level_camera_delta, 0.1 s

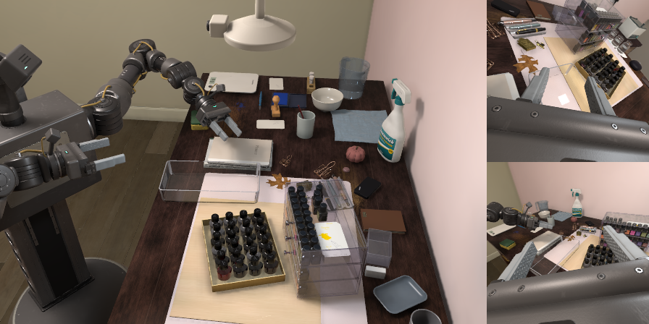R -334 695 946, 84 10 54, 55 -16 -82, 106. L -46 869 1270, 62 40 -68, -65 -23 -73, 57. Camera 1049, 0 61 79, 100 1 0

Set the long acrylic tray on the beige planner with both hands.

R505551531501500504460 L518508509503490517476
